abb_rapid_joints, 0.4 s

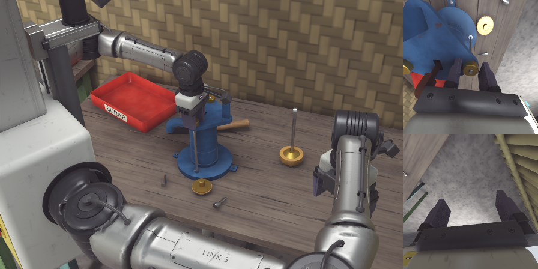R joints 103 71 -93 109 97 -97 39, 461 -401 357, 0 0 -100, 0 -100 0, 94. L joints 84 39 -92 105 84 -85 -2, 509 160 215, 0 0 -100, -93 -37 0, 37. Torso joints 315. Base. Camera -156 -812 1083, 46 64 -62, 80 -60 -4
T_ROB_R: MoveAbsJ [103.1,70.7,-93.4,109.0,97.0,-97.2,38.6], vmax, fine, tool0;
T_ROB_R: g_MoveTo 94.0;
T_ROB_L: MoveAbsJ [83.9,38.8,-92.4,104.7,83.9,-85.0,-1.9], vmax, fine, tool0;
T_ROB_L: g_MoveTo 36.6;
Set_torso [314.8];
Set_base [0.0,0.0,0.0];

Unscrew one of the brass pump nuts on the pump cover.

T_ROB_L: MoveAbsJ [85.0,38.7,-94.0,104.5,84.7,-84.2,-56.4], vmax, fine, tool0;
